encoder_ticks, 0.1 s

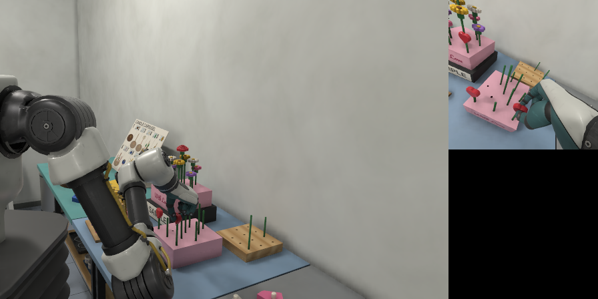R joints -5 26 132 -2 -97 71, 388 -358 152, 22 14 -97, 54 -84 0, 1, tips 16 36 124, 16 59 125, 7 44 67, -10 41 59, -21 40 54. Torso joints 362. Base. Camera -632 -452 587, 98 -3 -22, -2 -100 5
1994,2346,3551,2021,948,2860,1,16,36,124,16,59,125,7,44,67,-10,41,59,-21,40,54,362,0,0,2048

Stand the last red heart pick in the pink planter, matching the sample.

1984,2331,3539,2001,965,2863,0,17,42,122,17,53,124,7,44,66,-11,41,59,-21,40,54,362,0,0,2048
